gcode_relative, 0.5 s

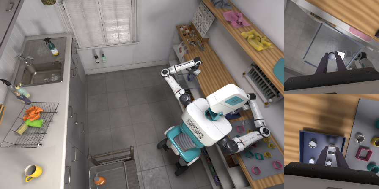R 521 -53 67, 1 0 -100, -35 -94 0, 32. L 321 440 168, -1 0 -100, 25 -97 0, 29. Base. Camera -685 -136 1408, 33 45 -83, 84 -54 4

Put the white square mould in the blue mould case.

T1 G91 G1 X-0.2 Y0.2 Z-15.2 A0.3 B0.4 C-0.5 S28.1
T2 G91 G1 X0.0 Y0.0 Z0.0 A0.0 B0.0 C0.0 S18.9
